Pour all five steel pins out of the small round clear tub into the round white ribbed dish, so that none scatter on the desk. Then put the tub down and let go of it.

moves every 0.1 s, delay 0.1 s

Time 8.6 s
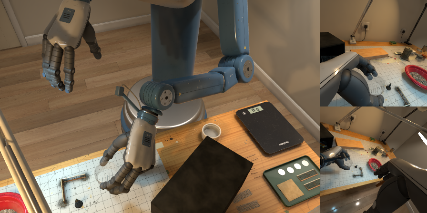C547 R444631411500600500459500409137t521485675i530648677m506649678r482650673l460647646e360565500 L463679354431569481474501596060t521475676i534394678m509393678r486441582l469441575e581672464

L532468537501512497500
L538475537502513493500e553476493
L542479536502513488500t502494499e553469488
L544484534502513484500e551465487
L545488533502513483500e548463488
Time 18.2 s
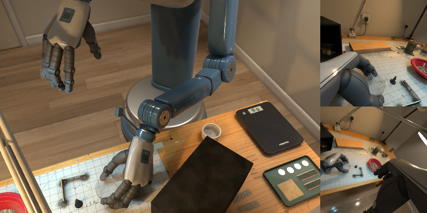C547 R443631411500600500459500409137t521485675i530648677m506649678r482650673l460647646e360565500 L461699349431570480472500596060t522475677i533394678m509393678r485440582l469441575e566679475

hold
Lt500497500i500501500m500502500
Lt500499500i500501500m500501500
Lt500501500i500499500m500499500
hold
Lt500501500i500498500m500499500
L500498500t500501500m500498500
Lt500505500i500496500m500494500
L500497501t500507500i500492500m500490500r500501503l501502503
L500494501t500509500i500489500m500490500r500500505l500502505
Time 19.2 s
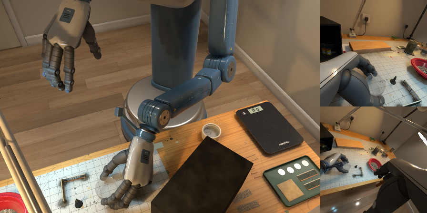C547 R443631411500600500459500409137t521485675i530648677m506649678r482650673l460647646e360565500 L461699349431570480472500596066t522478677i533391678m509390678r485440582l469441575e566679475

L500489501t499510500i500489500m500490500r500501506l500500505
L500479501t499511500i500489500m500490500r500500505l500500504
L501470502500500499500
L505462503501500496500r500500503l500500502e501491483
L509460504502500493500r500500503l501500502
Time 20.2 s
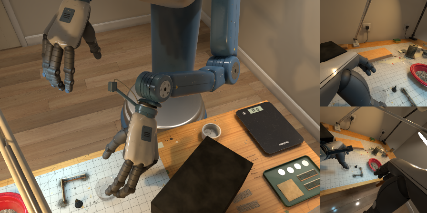C547 R443631411500600500459500409137t521485675i530648677m506649678r482650673l460647646e360565500 L467675351442579483472500596100t521495677i534374678m509373678r486442593l470444584e567674464

hold
L500499501500500499500
L500499501
L500499501500500500500
hold
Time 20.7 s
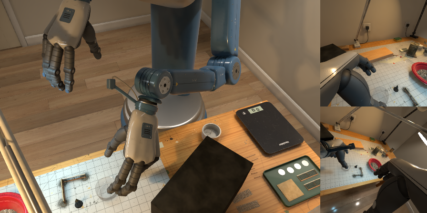C547 R443631411500600500459500409137t521485675i530648677m506649678r482650673l460647646e360565500 L468674351444581484472500596100t521495677i534374678m509373678r486443594l470445584e567673463

hold
hold
hold
hold
hold
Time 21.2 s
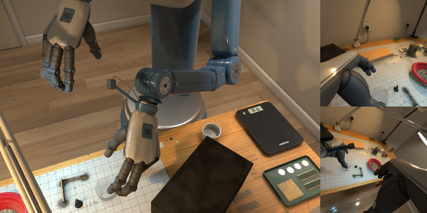C547 R443631411500600500459500409137t521485675i530648677m506649678r482650673l460647646e360565500 L468674351444581484472500596100t521495677i534374678m509373678r486443594l470445584e567673463

hold
hold
hold
hold
hold
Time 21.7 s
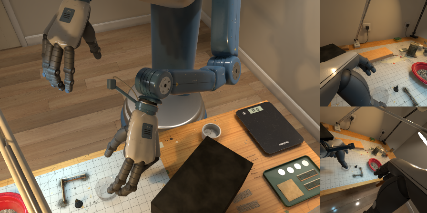C547 R443631411500600500459500409137t521485675i530648677m506649678r482650673l460647646e360565500 L468674351444581484472500596100t521495677i534374678m509373678r486443594l470445584e567673463

done
